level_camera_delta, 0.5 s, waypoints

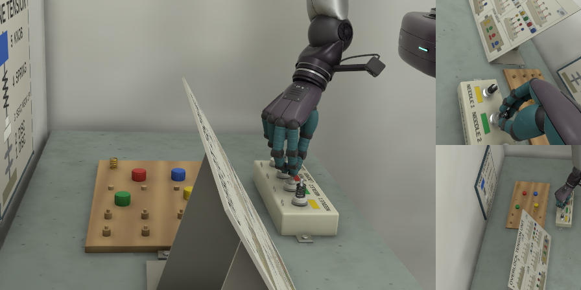R 144 350 1007, 1 100 0, -62 0 -79, 7, tips 15 35 125, 24 57 126, 6 57 126, -10 43 56, -22 42 51. Base. Camera 423, 2 30 95, 100 -5 0

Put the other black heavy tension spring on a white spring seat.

R499510498500500500493t502511497i498493498m500496498r500500500l501499501 B500500500
